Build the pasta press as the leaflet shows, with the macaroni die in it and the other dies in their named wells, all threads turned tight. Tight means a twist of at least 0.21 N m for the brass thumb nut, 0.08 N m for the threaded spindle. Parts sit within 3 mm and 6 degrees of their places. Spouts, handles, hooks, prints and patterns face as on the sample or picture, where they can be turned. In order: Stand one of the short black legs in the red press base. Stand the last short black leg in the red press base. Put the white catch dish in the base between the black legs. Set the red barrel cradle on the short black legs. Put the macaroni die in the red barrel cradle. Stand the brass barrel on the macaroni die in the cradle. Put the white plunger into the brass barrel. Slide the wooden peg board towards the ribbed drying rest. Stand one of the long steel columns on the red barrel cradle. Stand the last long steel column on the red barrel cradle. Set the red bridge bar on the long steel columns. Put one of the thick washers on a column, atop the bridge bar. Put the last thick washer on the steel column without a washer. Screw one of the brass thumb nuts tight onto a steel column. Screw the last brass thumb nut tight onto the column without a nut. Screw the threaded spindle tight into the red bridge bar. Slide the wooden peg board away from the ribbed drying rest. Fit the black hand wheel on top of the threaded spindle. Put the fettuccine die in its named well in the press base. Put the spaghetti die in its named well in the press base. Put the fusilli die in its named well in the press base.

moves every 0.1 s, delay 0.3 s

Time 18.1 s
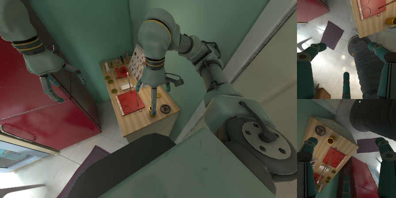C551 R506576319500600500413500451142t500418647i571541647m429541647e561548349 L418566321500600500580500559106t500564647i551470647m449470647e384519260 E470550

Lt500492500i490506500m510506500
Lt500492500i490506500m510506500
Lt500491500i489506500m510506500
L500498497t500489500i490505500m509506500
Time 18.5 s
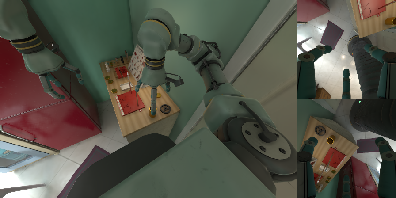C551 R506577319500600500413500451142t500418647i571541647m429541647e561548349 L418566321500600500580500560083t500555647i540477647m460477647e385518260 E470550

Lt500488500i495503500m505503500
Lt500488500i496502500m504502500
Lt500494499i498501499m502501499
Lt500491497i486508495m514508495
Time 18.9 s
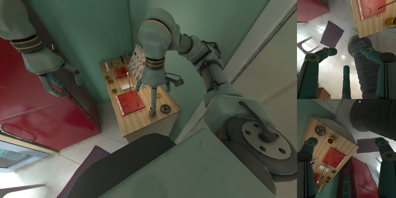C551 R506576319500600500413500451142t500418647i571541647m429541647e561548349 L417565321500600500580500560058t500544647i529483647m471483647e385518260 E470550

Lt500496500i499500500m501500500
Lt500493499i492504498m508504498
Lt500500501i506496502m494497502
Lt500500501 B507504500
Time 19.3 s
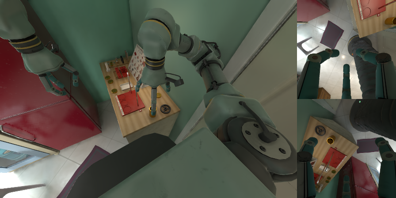C551 R506576319500600500413500451142t500418647i571541647m429541647e561548349 L417565321500600500580500560039t500532645i521488645m478487645e385518259 E470550

B518511500
B529518500
B535522500
Li501500500 B538524500
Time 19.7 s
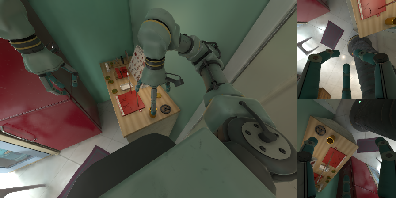C551 R505576319499600500413499451142t500418647i571541647m429541647e560548350 L417565321500600500580500560042t500531646i524485646m476486646e384518260 E470550

L498499499 B535522500
B526516500
B513508500
B503503498
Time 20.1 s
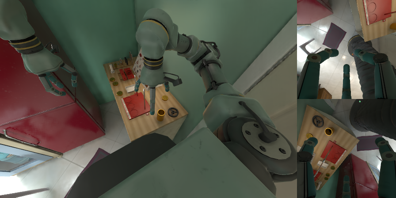C551 R505577319500600499413500451142t500418647i571541647m429541647e563548347 L417566321501600499580500560044t500531647i526485646m474485646e388518258 E470550

B500503494
B500506488
B502511482
B504515476
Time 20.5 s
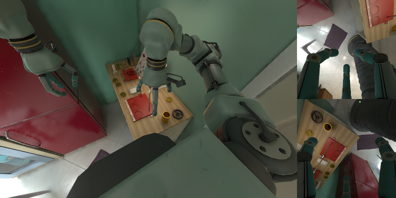C551 R507576318500600500413500451142t500418647i571541647m429541647e562548348 L419565320500600500580500559045t500531647i526485646m474485646e386517258 E470550

B506519470
B507522465
B508525459
R504498497 B508528453
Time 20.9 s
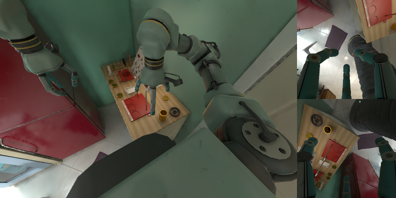C551 R505577319500600500413500451142t500418647i571541647m429541647e559548350 L417565321500600499580500560045t500531647i526485646m474485646e384518258 E470550

B508530448
B509533444
B511536440
B512539435
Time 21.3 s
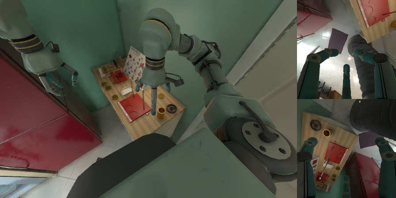C551 R506576319500600500413500451142t500418647i571541647m429541647e559548351 L418565321500600500580500560045t500531647i526485646m474485646e385518258 E470550

B513541431
B514543428
B514545425
B514546422
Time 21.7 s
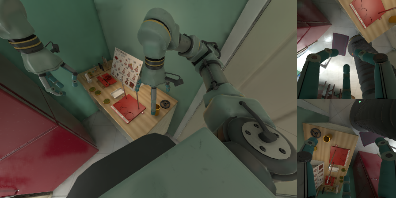C551 R506576319500600500413500451142t500418647i571541647m429541647e559548351 L417565321500600500580500560045t500531647i526485646m474485646e386518257 E470550

B515548419
B516549417
B516550416
B517550415
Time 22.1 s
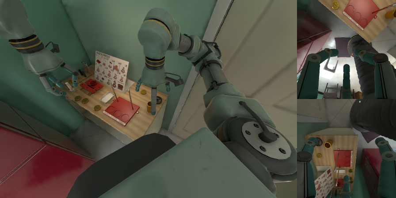C551 R506576319500600500413500451142t500418647i571541647m429541647e559548352 L417565321500600500580500560045t500531647i526485646m474485646e386518257 E470550

B517551414
B517551414
B516551414
B516551415
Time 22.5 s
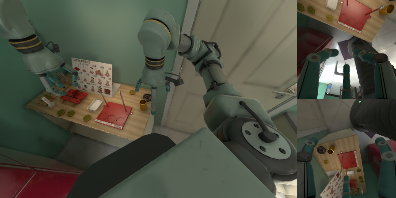C551 R506576319500600500413500451142t500418647i571541647m429541647e559548352 L417565321500600500580500560045t500531647i526485646m474485646e386518257 E470550

B516550416
B516549417
B516548419
B515547421
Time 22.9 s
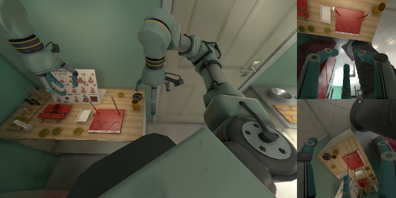C551 R506576319500600500413500451142t500418647i571541647m429541647e559548352 L417565321500600500580500560045t500531647i526485646m474485646e386518257 E470550

B514545424
B514543427
B513541431
B512539434
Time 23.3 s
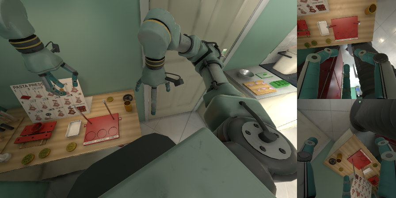C551 R506576319500600500413500451142t500418647i571541647m429541647e560548352 L417565321500600500580500560045t500531647i526485646m474485646e386518257 E470550

B511537438
B510534443
B509531448
B508529453
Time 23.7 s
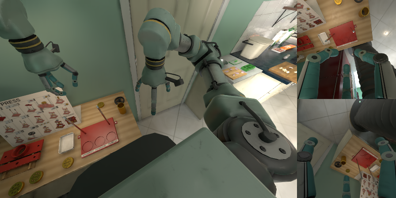C551 R506576319500600500413500451142t500418647i571541647m429541647e560548351 L418565321500600500580500560045t500531647i526485646m474485646e386518258 E470550

B508526458
B507522463
B505518469
B504515474
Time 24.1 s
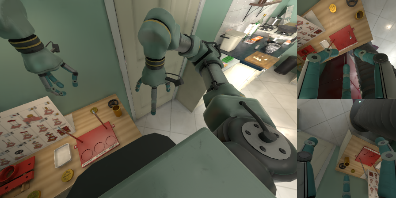C551 R506576319500600500413500451142t500418647i571541647m429541647e560548350 L418565321500600500580500560045t500531647i526485646m474485646e386518258 E470550

B503512480
B502508486
B501504493
hold
